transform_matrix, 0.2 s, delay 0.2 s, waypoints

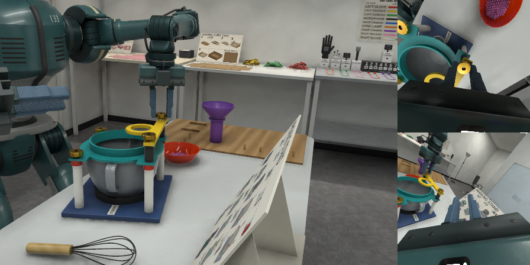R 568 -217 307, 24 97 -1, 69 -16 71, 20. L 449 145 201, 0 0 -100, 64 77 0, 28. Base. Camera 1096 -540 439, -58 76 -29, 79 62 4
right matrix: -0.684 0.689 0.242 0.568 0.178 -0.164 0.970 -0.217 0.708 0.706 -0.010 0.307; gripper: 0.020
left matrix: -0.773 0.635 0.002 0.449 0.635 0.773 -0.004 0.145 -0.004 -0.002 -1.000 0.201; gripper: 0.028
base: 0.000 0.000 0.000

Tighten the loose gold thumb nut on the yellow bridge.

right matrix: -0.683 0.687 0.250 0.569 0.177 -0.176 0.968 -0.218 0.709 0.705 -0.001 0.307
left matrix: 0.104 0.995 -0.002 0.448 0.995 -0.104 -0.003 0.144 -0.004 -0.002 -1.000 0.201; gripper: 0.000
base: 0.000 0.000 -0.001
